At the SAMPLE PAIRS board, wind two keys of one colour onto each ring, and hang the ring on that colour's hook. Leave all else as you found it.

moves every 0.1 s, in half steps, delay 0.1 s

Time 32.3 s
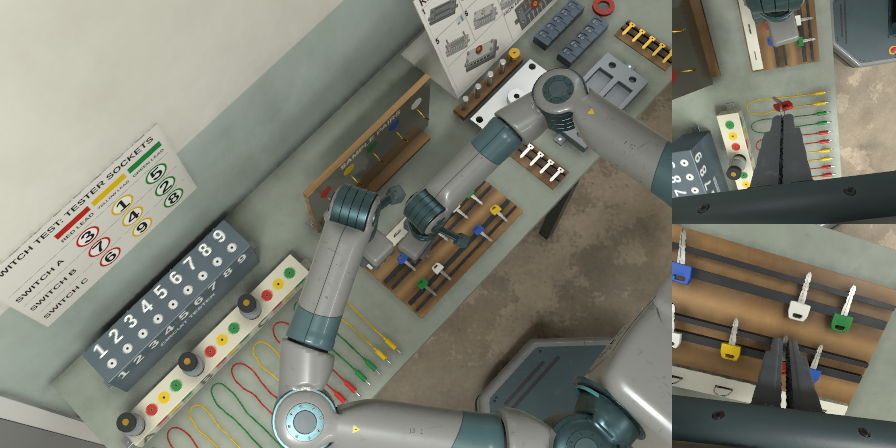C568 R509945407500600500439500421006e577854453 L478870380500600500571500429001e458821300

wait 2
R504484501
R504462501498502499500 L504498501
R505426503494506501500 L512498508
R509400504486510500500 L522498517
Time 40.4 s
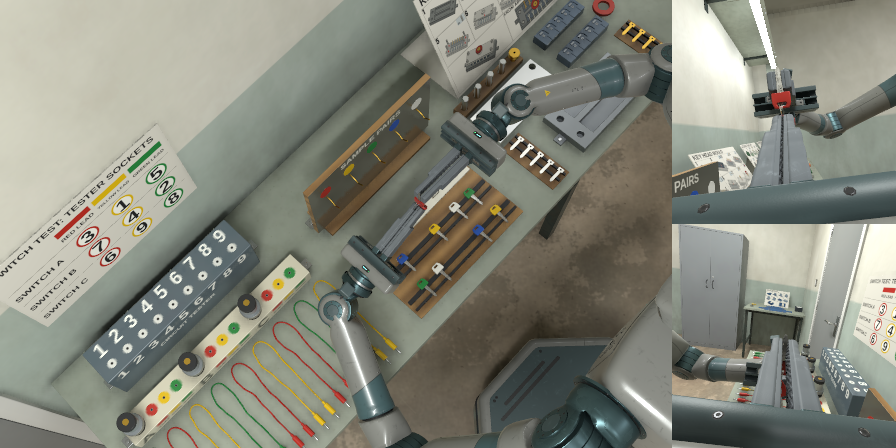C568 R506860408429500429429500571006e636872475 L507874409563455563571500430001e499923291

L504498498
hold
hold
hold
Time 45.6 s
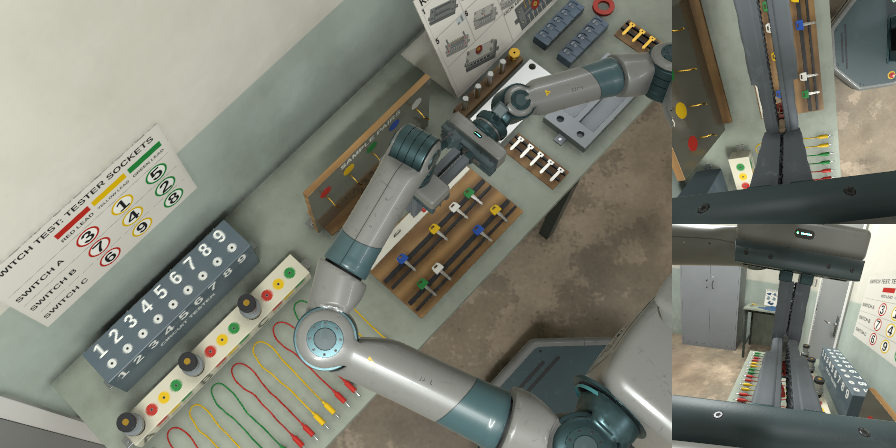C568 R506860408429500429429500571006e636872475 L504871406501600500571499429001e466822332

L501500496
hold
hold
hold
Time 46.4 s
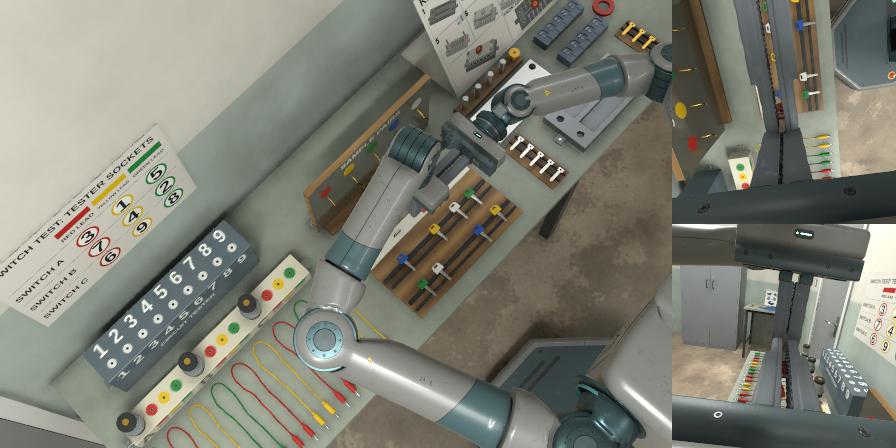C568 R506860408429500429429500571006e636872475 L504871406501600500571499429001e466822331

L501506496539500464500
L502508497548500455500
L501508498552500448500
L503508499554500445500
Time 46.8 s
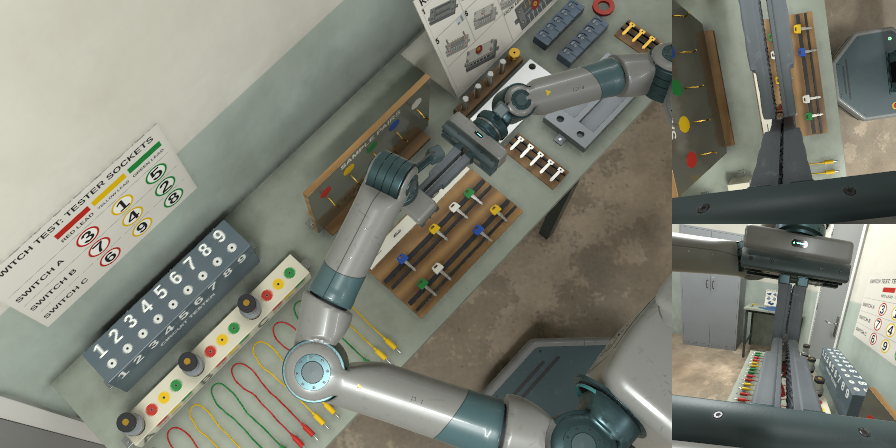C568 R506861408429500429429500571006e636872475 L504872406519596518571500429001e460831318

L503506502556500446500e488616371
L508506503557500445500
L507504504557498445500
L508504506557498445500
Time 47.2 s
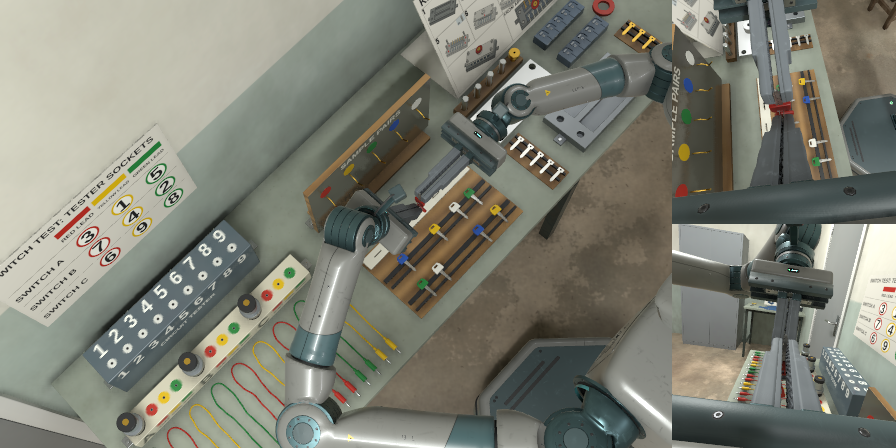C568 R506860408429500429429500571006e636872475 L504873406546576545570500429001e457850297

L507502504557498445500
L508502506557500445500
L507500507557500445500e555644455
L509500508558500443500e567652476
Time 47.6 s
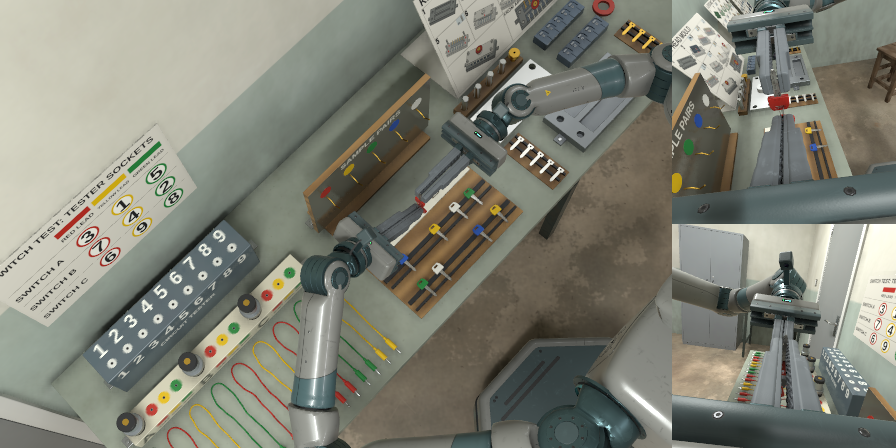C568 R506861408429500429429500571006e636872475 L506874407565541564570500429001e462871282

L509498508558498443500
L509498508558498443500
L509496508558498443500e620676541
L508496506555498448500e639674563
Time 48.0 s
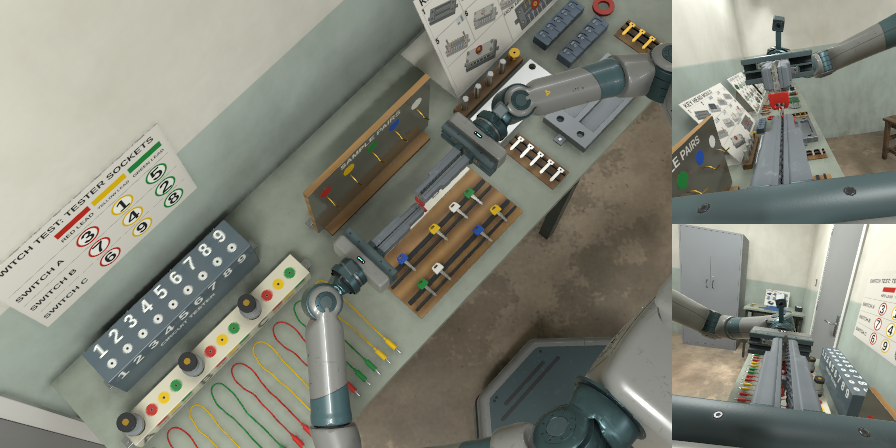C568 R506860408429500429429500571006e636872475 L507874408571492570570500429001e478902280

L507496504550498452500e649658580
L505496503539500461500e636624581
L506496502529500471500e611588571
L504496501517500482500
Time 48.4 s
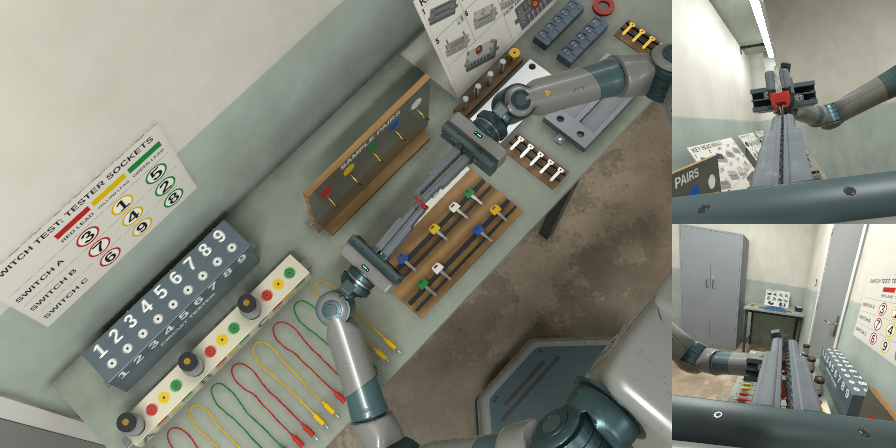C568 R506860408429500429429500571006e636872475 L507874409565460565571500429001e495921289

hold
hold
hold
hold
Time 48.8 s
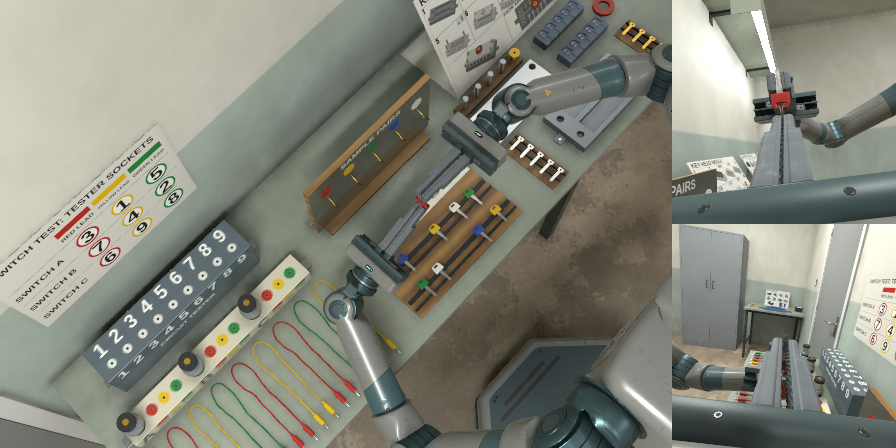C568 R506861408429500429429500571006e636872475 L507874409561450562571499429001e504927294

hold
L503498499
hold
L503496499
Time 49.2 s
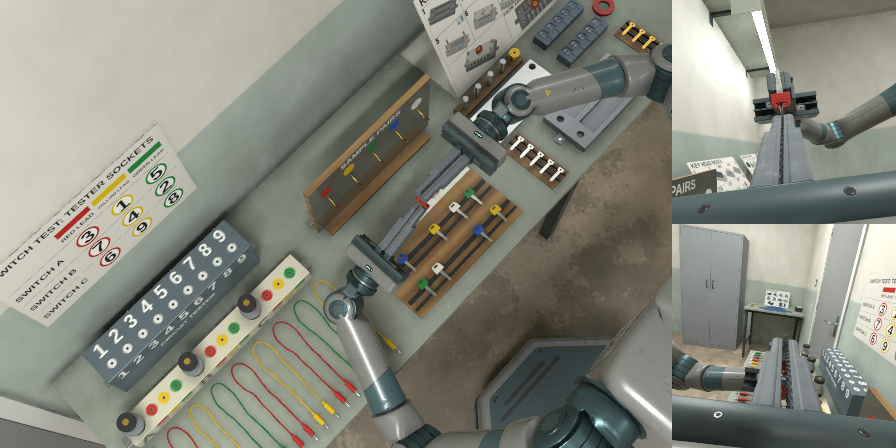C568 R506861408429500429429500571006e636872475 L507874409561450562571499429001e504927294

hold
hold
hold
L501498498502500501515
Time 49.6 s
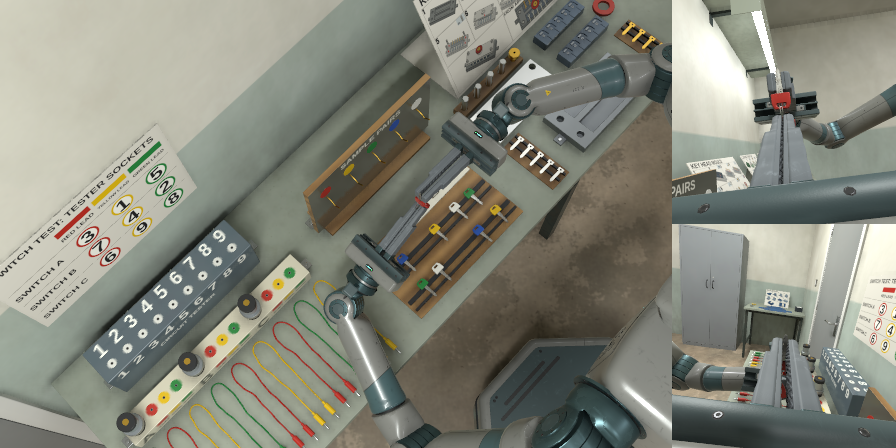C568 R506861408429500429429500571006e636872475 L508874410561450562571499429001e504927294

hold
hold
hold
hold
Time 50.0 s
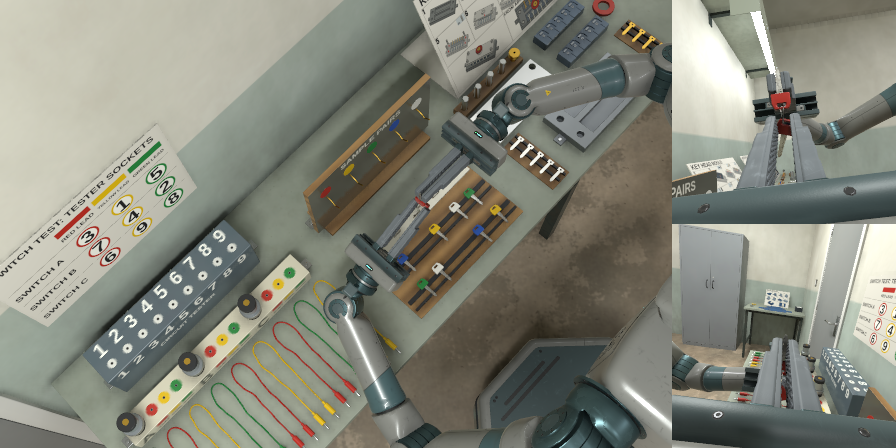C568 R506861408429500429429500571006e636872475 L508874410561450561571500429016e504927294

L501500498494500505500
L501500498485500514500
L499500494473500525500
L497500493464500536500
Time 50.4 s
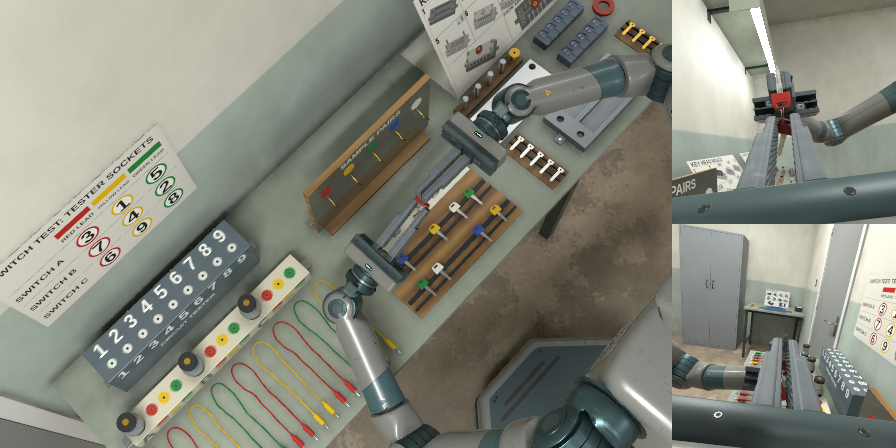C568 R506861408429500429429500571006e636872475 L507874410563456563571500429016e499924292

L497502491452500545500
L497502491448500552500
L496502492444500554500e374352465
L494500491443500555500
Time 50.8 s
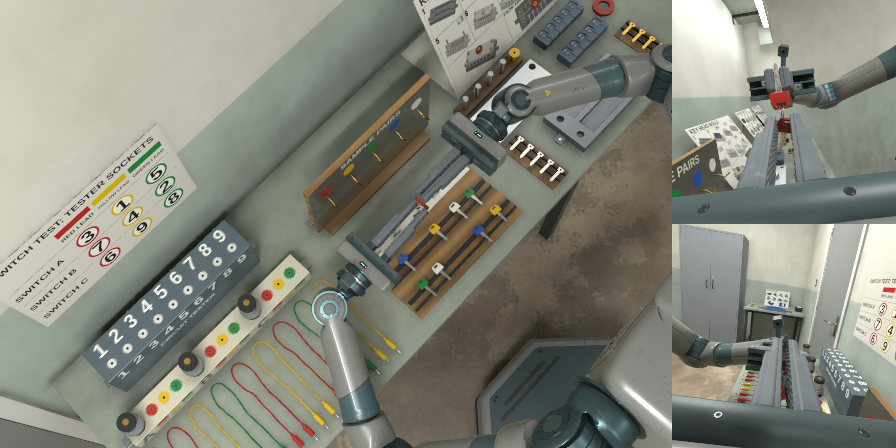C568 R506861408429500429429500571006e636872475 L507874409570490570571500429016e481906284

L494498491443500555500
L492498490442500557500
L494496491442500557500
L494496491443500558500
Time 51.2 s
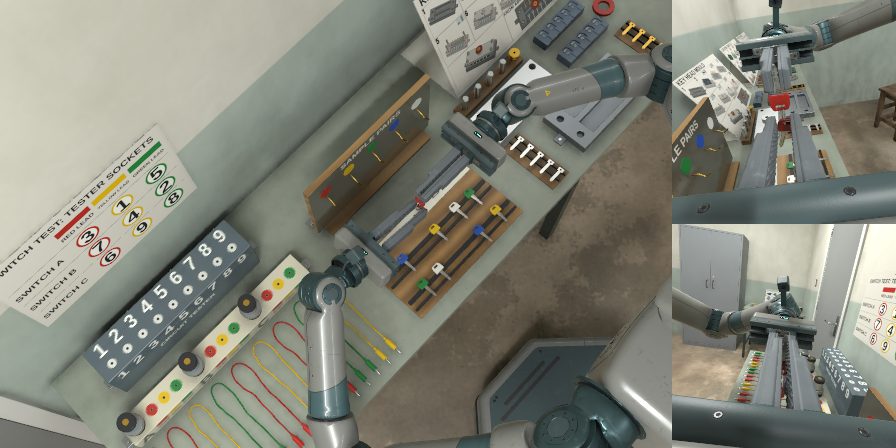C568 R506861408429500429429500571006e636872475 L506874408568528567570499429016e468887284

L494494491445500557500
L493492493445500557500
L495490494443500555500
L496490495442500557500
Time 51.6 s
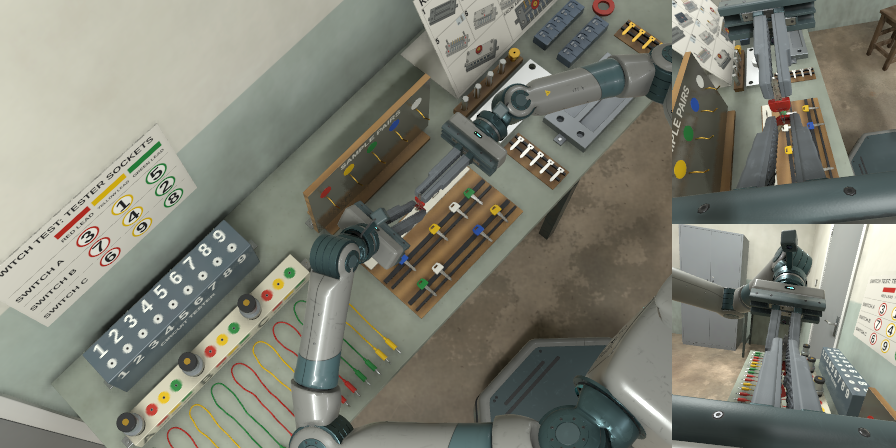C568 R506861408429500429429500571006e636872475 L505874407553567552570500429016e460865295

L497490493442500557500
L497488493443500555500e518374633
L499486494447500553500e527370620
L499486497453500548500e534364603
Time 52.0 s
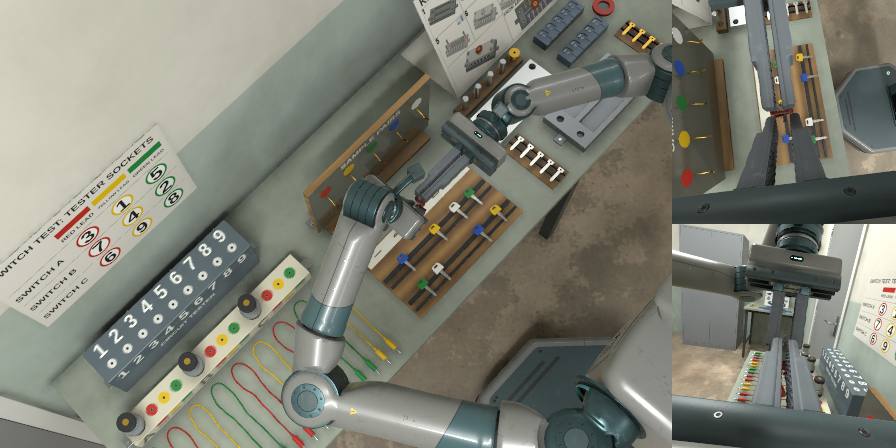C568 R506861408429500429429500571006e636872475 L504873406527593526570499429016e460845316

L501488496464500538500e533380576
L501492496474500528500e530400552
L499496494484500516500
hold
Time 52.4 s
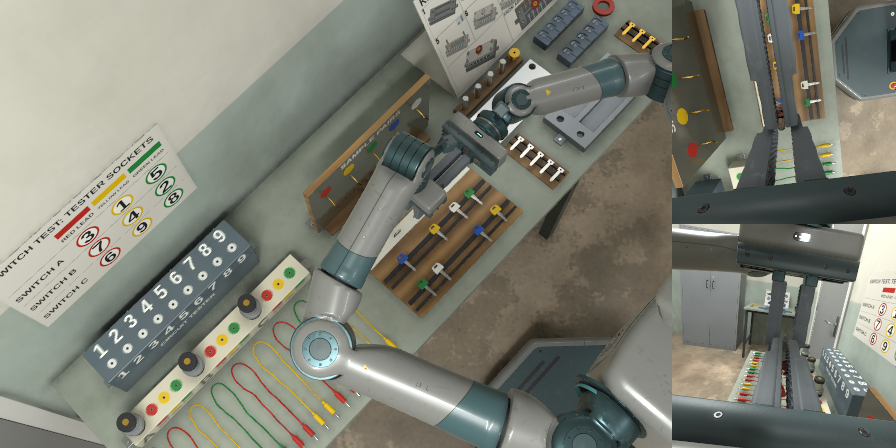C568 R506861408429500429429500571006e636872475 L504871406504600503571500429016e465825330

L499498497
hold
hold
hold
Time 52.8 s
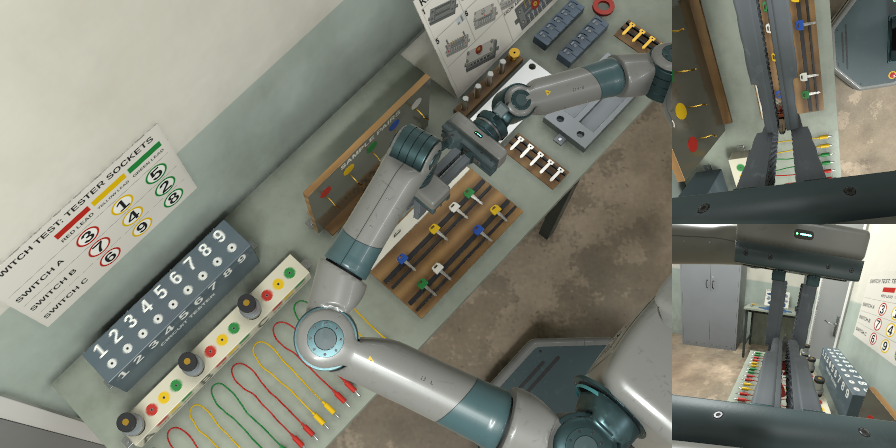C568 R506861408429500429429500571006e636872475 L504871406500600500571500429016e466821331

L502498497500500500484
hold
hold
hold
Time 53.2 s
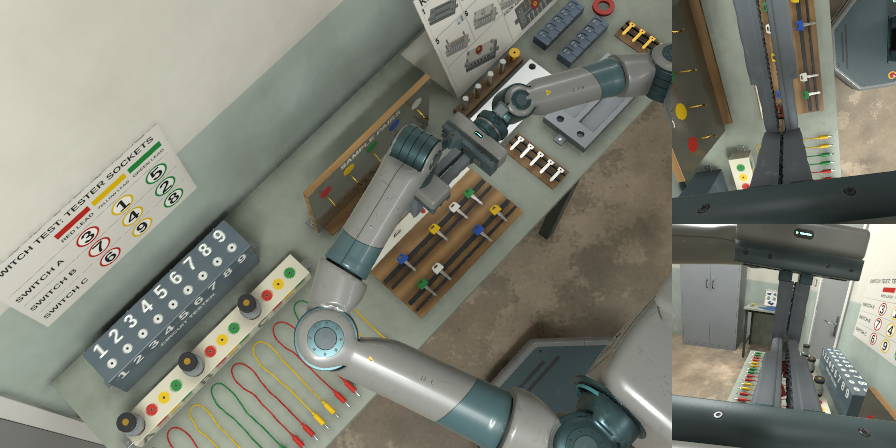C568 R506861408429500429429500571006e636872475 L504871406500600500571500429001e466821332

hold
hold
hold
hold
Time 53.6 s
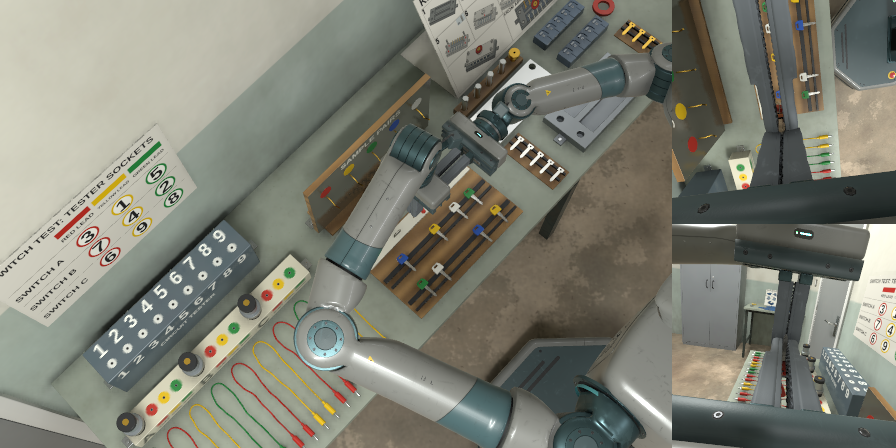C568 R506861408429500429429500571006e636872475 L504871406500600500571500429001e466821331

L501500496
hold
hold
hold
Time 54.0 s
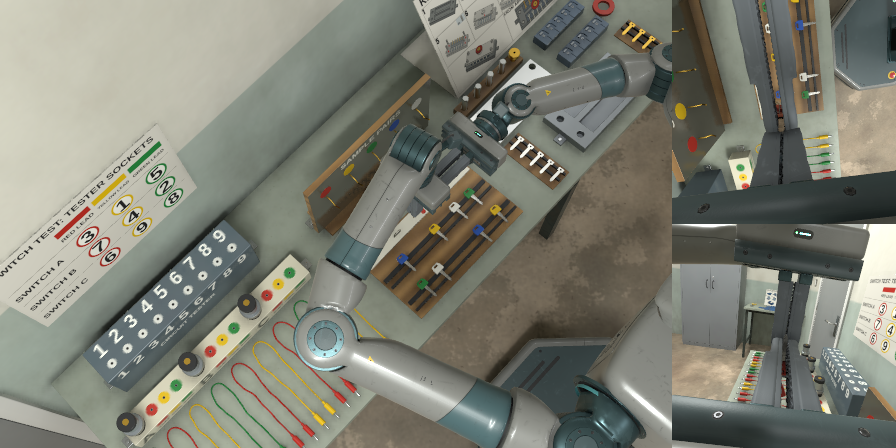C568 R506861408429500429429500571006e636872475 L504871406500600500571500429001e466821331

R503498499499500502500 L501500498506500495500
R506500502497500505500 L501502498515500486500
R508500503493500507500 L501504498527500475500
R508500503488500511500 L501506496536500464500
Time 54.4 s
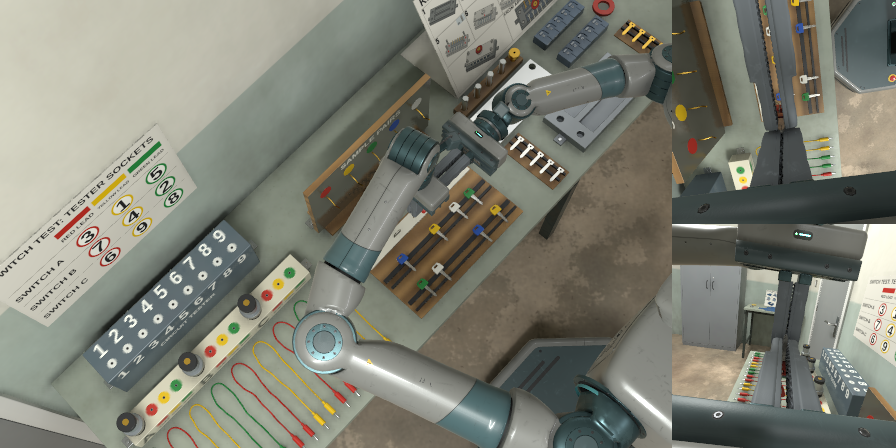C568 R507861408429499429429500571006e636873475 L504871406503600503571500429001e465822329

R506498502487500513500 L502508497548500455500
R507498504484500516500 L501510498552500448500
R507498504484500516500 L503508499556498446500e475610367
R507500504483500518500 L503508502557498445500
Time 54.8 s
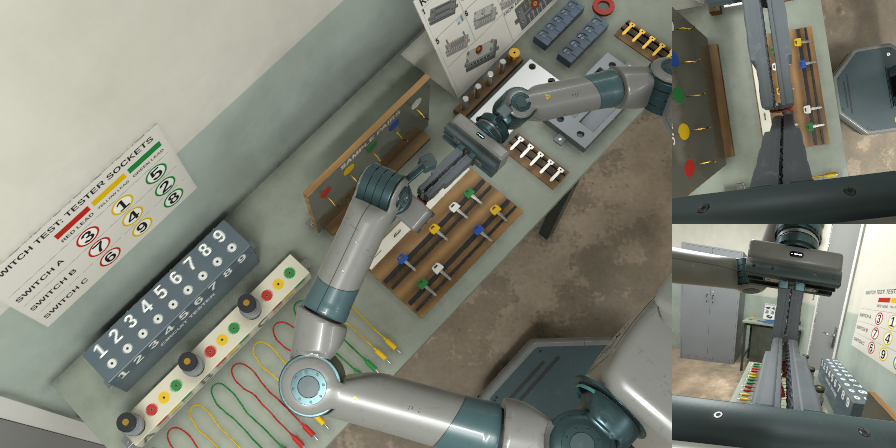C568 R508861409430490429429500571006e638882472 L504873406526593525570500429001e459835313

R510500507483500518500 L506506502557500445500
R510500507483500518500 L508506503557500445500
R510500507482500516500 L508504506557500445500
R508500506482500516500 L508504506557500445500
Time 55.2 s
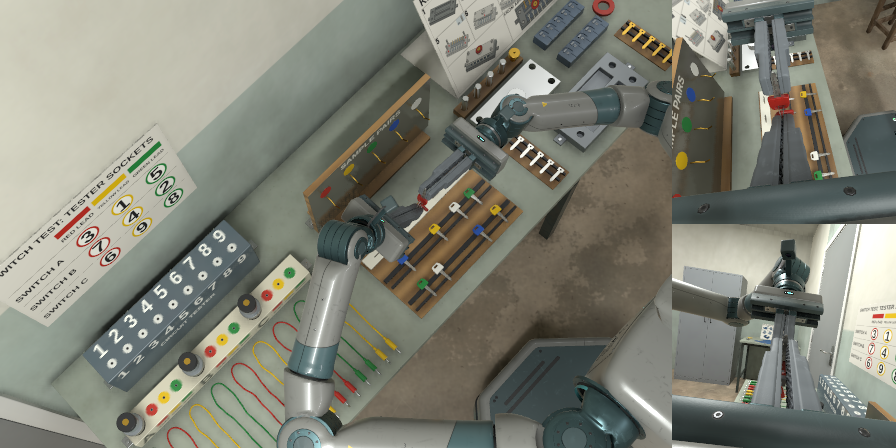C568 R508861410431477431429500570006e638894465 L505874406552568551570500429001e457854292

R509500504482500516500 L507502507557498445500
R508502506483500518500 L507502507557498445500
R508502503484500516500 L507500507558498443500e568652474
R507502504484500516500 L509500508558498443500
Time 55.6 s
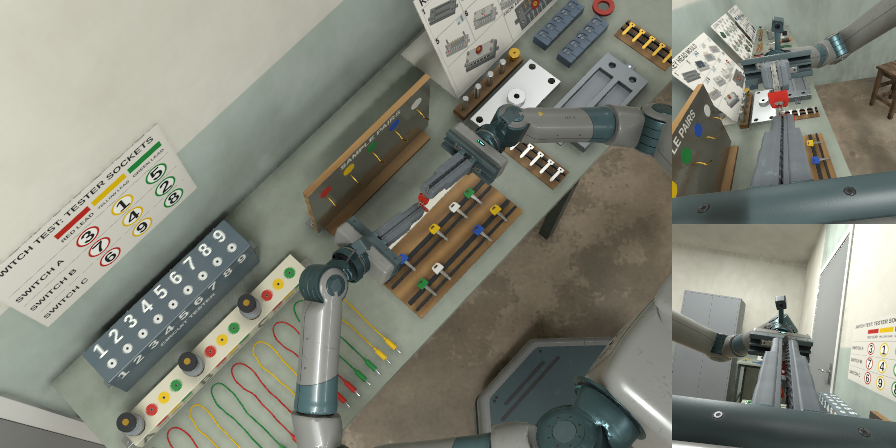C568 R510862411434464434429500570006e637905458 L506875407568531567570500429001e463876280

R507502504484500516500 L509498508558498443500
R509502504484500516500 L509496508557498445500e619676542
R508504506484500516500 L507494507555498448500e639674563
R507502504485500514500 L508494506550500452500e649658580
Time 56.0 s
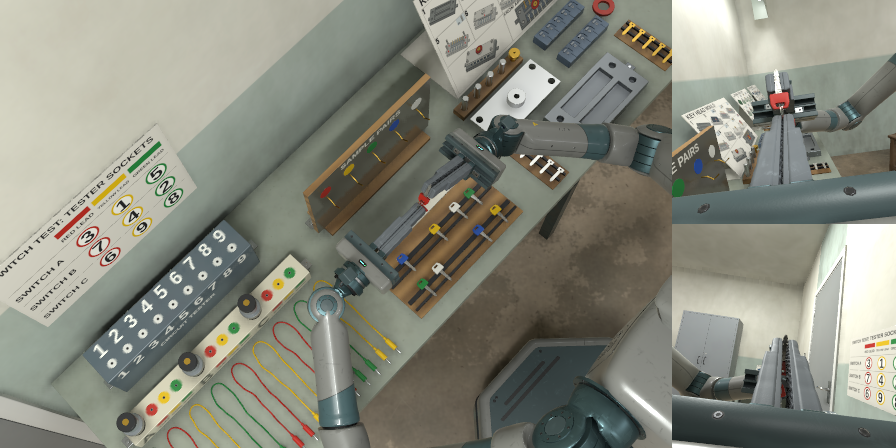C568 R510862412438453437429500570006e635913450 L507875409570487570570500429001e478902280

R505502503488500511500 L507496504539500461500e636626578
R506502502491500506500 L506496502530500470500e611590568
R504500501495502504500
hold
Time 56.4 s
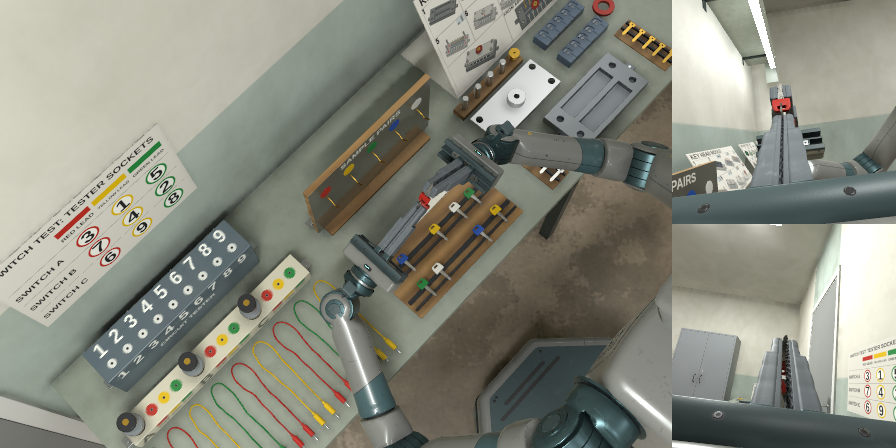C568 R511863413441445441429500570006e633918444 L508874410563455563571500429001e499924291

L503498499
L503498499501500498500
hold
hold
